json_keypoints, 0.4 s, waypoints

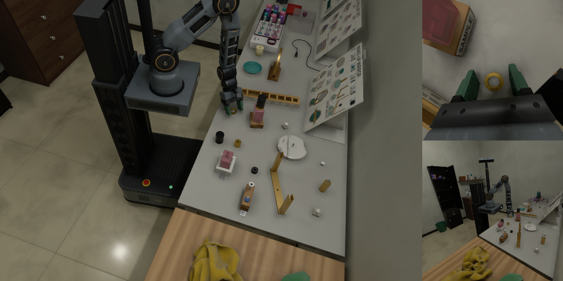R 380 23 801, 33 -40 -85, -77 -63 -1, 59. Base. Camera 366 -922 1777, -6 60 -80, 99 16 5
{"arm": {"points": [339.6, 70.8, 903.9, 410.1, 47.9, 801.6, 349.0, -2.2, 801.1]}, "base": [0.0, 0.0, 0.000]}

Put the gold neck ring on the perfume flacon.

{"arm": {"points": [339.9, 70.5, 904.0, 400.0, 39.6, 801.4, 359.0, 6.0, 801.1]}, "base": [0.1, 0.0, 0.000]}
